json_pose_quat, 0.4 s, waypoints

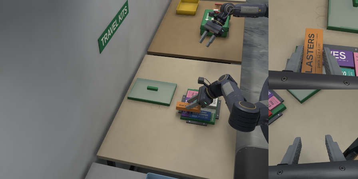R 501 -300 165, 46 55 -70, 77 -64 0, 46. L 520 134 72, 73 0 -68, 1 -100 0, 37. Base. Camera 398 1289 1117, 25 -73 -63, -96 -28 -6
{"right": {"position": [0.501, -0.300, 0.165], "rotation": [0.164, -0.836, -0.391, -0.350], "gripper": 0.046}, "left": {"position": [0.520, 0.134, 0.072], "rotation": [0.001, -0.917, -0.005, -0.398], "gripper": 0.037}, "base": [0.000, 0.000, 0.000]}

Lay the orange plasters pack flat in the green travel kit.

{"left": {"position": [0.453, 0.097, 0.068], "rotation": [-0.003, -0.919, 0.004, -0.394], "gripper": 0.035}}
